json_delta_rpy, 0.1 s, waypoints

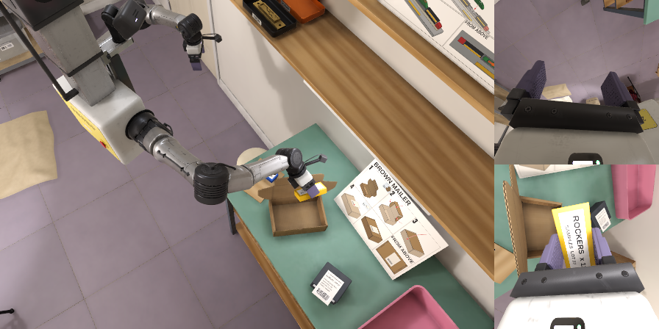R 312 -756 341, 11 -60 -79, -36 -77 53, 48. L 445 -33 416, 1 -7 -100, -77 -63 3, 94. Base. Camera -250 -980 1594, 34 33 -88, 67 -74 -2

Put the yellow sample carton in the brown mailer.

{"right": {"position": {"x": -20.1, "y": -6.7, "z": -66.6}, "rotation": {"roll": 10.2, "pitch": -4.9, "yaw": -5.1}, "grip": 0.38}, "left": {"position": {"x": 0.3, "y": 0.3, "z": -0.6}, "rotation": {"roll": 0.1, "pitch": 0.0, "yaw": 0.0}}, "base": {"forward": 0.0, "left": 0.2, "turn_left": 0.0}}
